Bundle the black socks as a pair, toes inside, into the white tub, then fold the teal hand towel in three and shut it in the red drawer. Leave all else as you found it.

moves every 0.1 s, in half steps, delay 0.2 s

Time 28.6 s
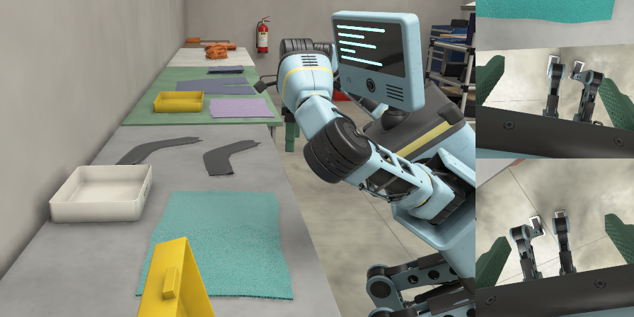C520 R564594589500600500524500597110e595565655 L535584509501600500524500597110e547565443

hold
R500496500 L500496500
R500488500e492500498 L503488499e504486500
R503476499e488496497 L503476499e508474498
R503468499e490486497 L503466499e508464498
R502458501e494476494 L500458500e509458501
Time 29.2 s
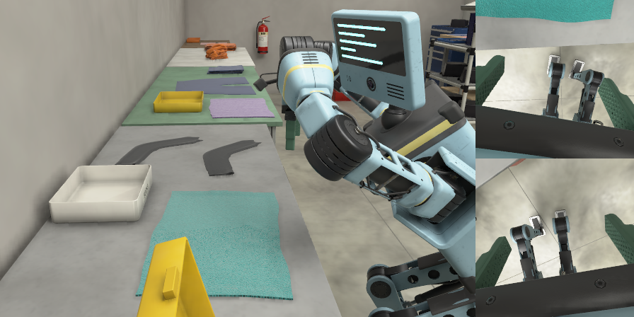C520 R564591589500600500524500597110e594564655 L536581509501600500524500597110e548562443

R500450500e495470493 L500450500e510456503
R500450500502500501500e496470491 L500450500499500502500e507458504
R500456500e499468495 L500456500e508458502
R500458500e500468496 L500458500e509458501
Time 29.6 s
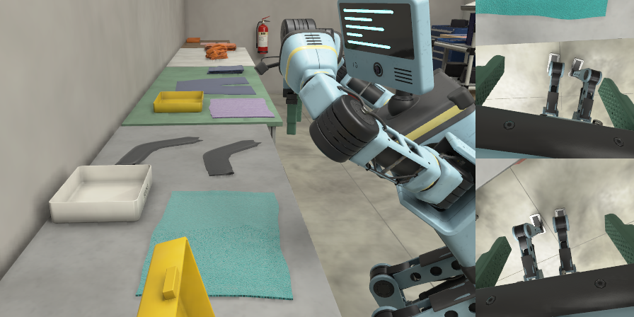C520 R564581589500600501524500597110e593558653 L536570509500600499524501597110e550552443

R500462500e502470497 L500462500e507460500
R500462500e502468497 L500462500e506462501
R500462500e502470497 L499462502e506462501
R500464500e502470497 L499464502e507462500
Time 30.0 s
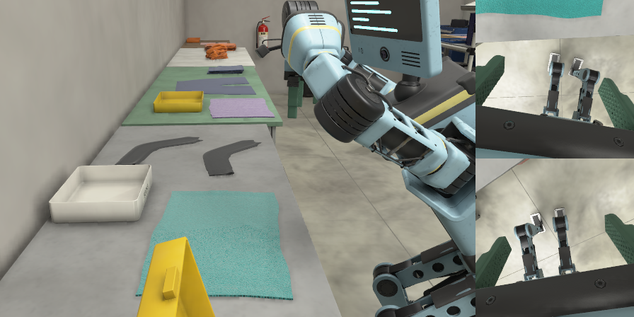C520 R564572589500600501524499597110e593551652 L536561509500600499524501597110e552543444

R500462500e502470497 L500462500e507462500
R500462500e502468497 L500460500e506464501
R498464499e502470497 L500464500e504464500
R498462499e504466498 L500464500e505462499
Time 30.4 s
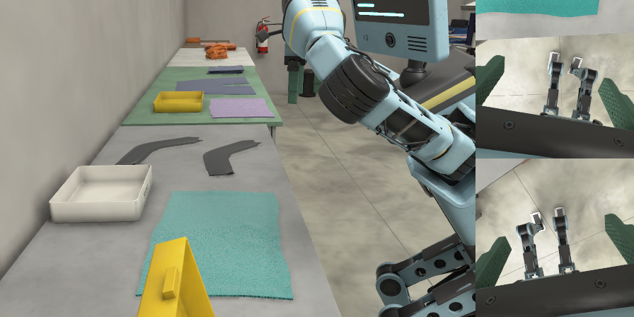C520 R564563589500600501524499597110e593544651 L536553509500600499524501597110e553535444

R500460500e505462499 L500460500e507460500
R500462500e507462500 L500460500e506460501
R499460502e505460499 L499460502e506460501
R499458502e505458499 L497458501e506458501
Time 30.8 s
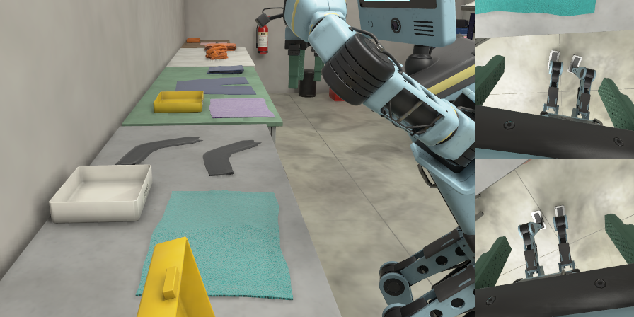C520 R564555589500600501524499597110e594536650 L536544509500600499524501597110e554526444

R500456500e506456497 L498456499e506458501
R500460500e505460499 L500460500e504460500
R500466500498500499500e506464501 L500466500e505462499
R498476499e506468501 L497476501501500498500e505466496
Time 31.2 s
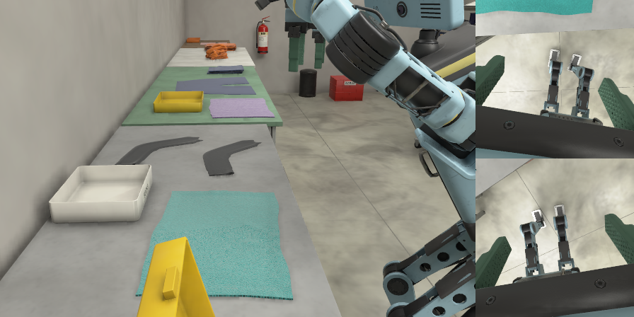C520 R564546589500600501524499597110e596527650 L536535509500600499524501597110e555517445

R497488501e503480502 L497488501e502480497
hold
hold
hold
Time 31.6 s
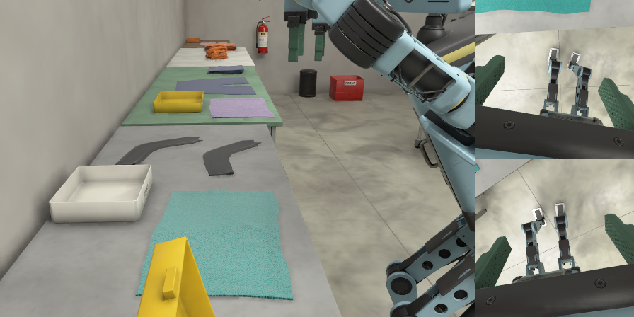C520 R564542589500600500524500597110e596522650 L535532509501600500524500597110e556512444

R500496500500500500500
hold
B501500499
B507499496
B517498489
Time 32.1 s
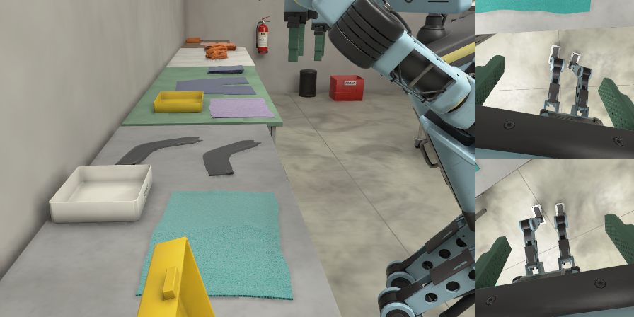C520 R563542589500600500524500597110e596522650 L535532509501600500524500597110e556512445

B529497482
B540496475
B549494469
B555493465
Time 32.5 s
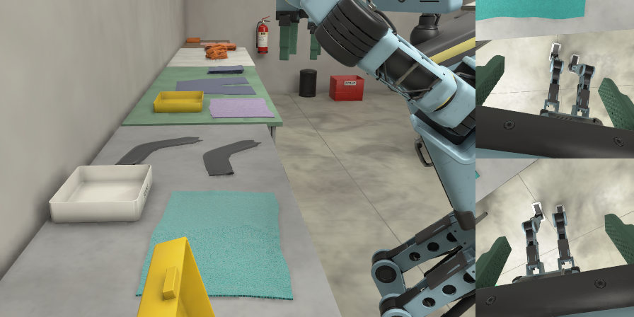C520 R558542596500600500528500596110e592522657 L527531517500600500528500596110e540512454

B560492462
B564492460
B565492459
B563492459
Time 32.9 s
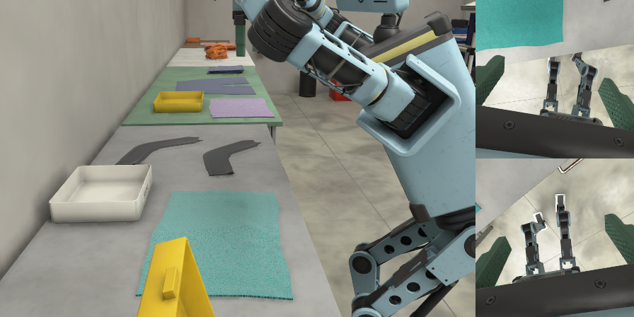C520 R542542616500600500538500592110e582522673 L502532540500600500538500592110e508512477

B559492462
R505498499 B554493466
B546494470
B537495476
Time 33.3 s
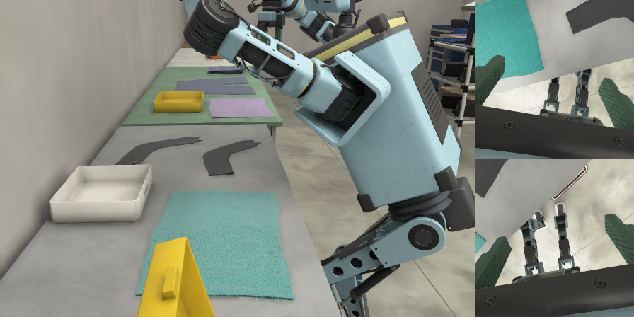C520 R527542640500600500549500587110e575522691 L478532570501600499549500587110e478512505

B527497483
B516499490
hold
hold
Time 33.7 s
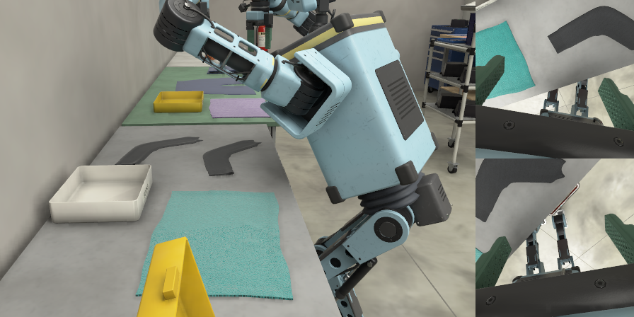C520 R520542654501600500555500584110e572522700 L467532587501600499555500584110e465512520

hold
hold
hold
hold
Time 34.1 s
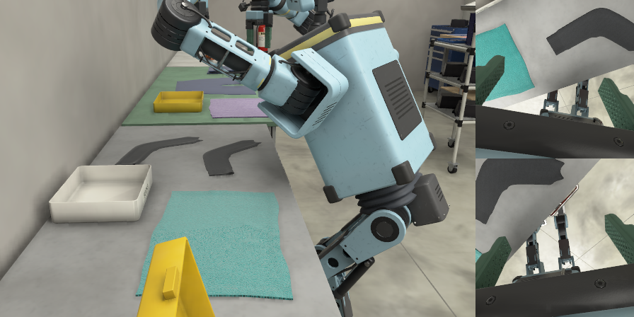C520 R521542653500600500555500583110e572522700 L468531587500600500555500583110e465512519

hold
hold
hold
hold
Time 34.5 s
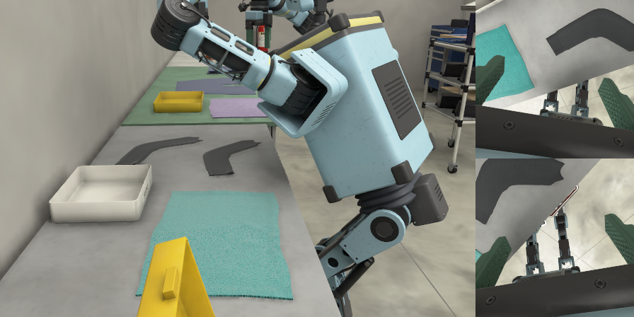C520 R521542653500600500555500583110e572522700 L467532587500600499555500583110e465512520

R489514503500502500460e504496500 L489516503500498500460
R477530508500506500460e509492501 L476536505500496500460
R462550515500512500460e511490502 L460560509500492500460
R449566517499516502460e505490499 L447576516503488499460
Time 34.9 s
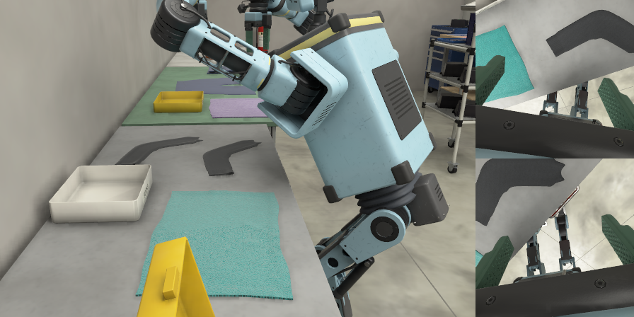C520 R518546654501600500557500582089e573521700 L465535588500600499554500584095e464514519

R442578520499516502462e494504499 L442586517503488499460
R441580522499516502500 L440590516502488501467
R441578522499516502500 L440590516502486501500
R441578522499518502500 L440590516503486499500
